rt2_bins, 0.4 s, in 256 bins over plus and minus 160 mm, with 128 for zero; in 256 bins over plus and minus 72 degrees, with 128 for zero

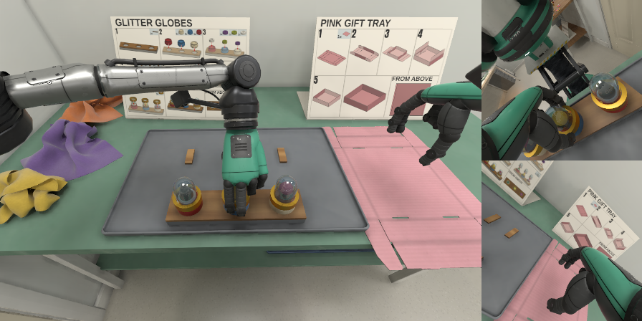R 453 -310 172, 0 0 -100, 100 5 0, 69, tips 15 5 124, 24 89 125, 6 89 126, -10 40 66, -22 40 59. L 407 9 70, -1 -2 -100, 100 4 -1, 50, tips 17 -13 124, 24 -78 126, 6 -78 125, -10 -43 56, -22 -42 51. Base. Head 0 35. Camera 179 0 418, 68 0 -74, 0 -100 0

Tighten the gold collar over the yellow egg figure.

0 128 128 128 128 128 128 71 128 128 128 128 128 128 128 128 128 128 128 128 128 128 128 128 128 127 128 128 75 161 127 127 127 128 128 128 128 128 128 128 128 128 128 128 128 128 128 128 128 128
